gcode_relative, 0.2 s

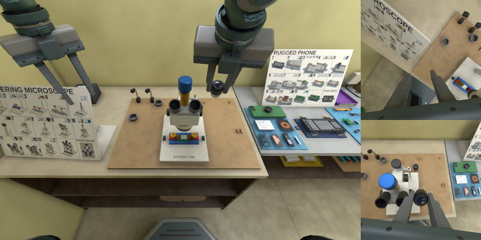R 464 -102 331, 42 -9 -90, -19 -98 0, 34. L 467 297 300, 0 0 -100, 70 -71 0, 50. Base. Head 0 48. Camera 133 1 561, 67 0 -74, 0 -100 0

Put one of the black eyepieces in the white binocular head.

T1 G91 G1 X-14.5 Y28.0 Z-8.2 A-0.5 B-2.1 C4.4 S25.7
T2 G91 G1 X0.0 Y0.0 Z0.0 A-0.1 B0.0 C0.0 S50.5
